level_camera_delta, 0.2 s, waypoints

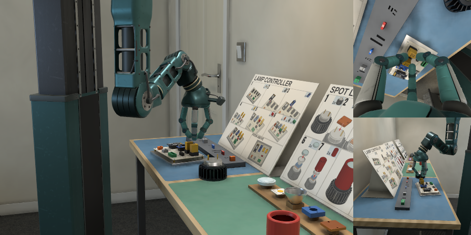R 56 290 1347, -4 100 -1, -91 -4 -42, 21, tips 0 -19 152, 16 9 152, -16 9 152. Base. Camera 378, 0 17 99, 100 1 0

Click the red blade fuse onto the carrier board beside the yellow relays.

R501500500500500500501t500500500i499500499m499501501 B500500500
